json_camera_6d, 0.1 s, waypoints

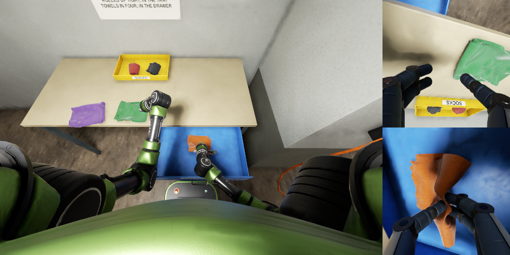R 59 146 895, 0 12 99, 0 99 -12, 0, tips 0 -8 144, 12 6 147, -12 7 146. L -244 -109 854, -15 4 99, -98 13 -15, 43, tips 0 31 145, 12 -30 146, -12 -29 147. Base. Head 0 63. Camera 1644, 0 -45 -89
{"right": {"position": [0.059, 0.146, 0.895], "rotation": [1.000, 0.002, -0.004, -0.002, 0.992, -0.124], "gripper": 0.000, "thumb": [0.000, -0.008, 0.144], "index": [0.012, 0.006, 0.147], "middle": [-0.012, 0.007, 0.146]}, "left": {"position": [-0.244, -0.109, 0.854], "rotation": [0.135, 0.991, -0.022, -0.980, 0.131, -0.152], "gripper": 0.043, "thumb": [0.000, 0.031, 0.145], "index": [0.012, -0.030, 0.146], "middle": [-0.012, -0.029, 0.147]}, "base": [0.000, 0.000, 0.000], "head": [0.000, 1.100]}

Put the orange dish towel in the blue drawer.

{"right": {"position": [0.059, 0.158, 0.900], "rotation": [1.000, 0.001, -0.004, -0.002, 0.991, -0.130], "gripper": 0.000, "thumb": [0.000, 0.012, 0.133], "index": [0.012, -0.013, 0.138], "middle": [-0.012, -0.010, 0.138]}, "left": {"position": [-0.244, -0.109, 0.854], "rotation": [0.134, 0.991, -0.014, -0.980, 0.130, -0.152], "gripper": 0.044, "thumb": [0.000, 0.031, 0.145], "index": [0.012, -0.030, 0.146], "middle": [-0.012, -0.030, 0.147]}, "base": [-0.001, 0.000, 0.000], "head": [0.001, 1.099]}
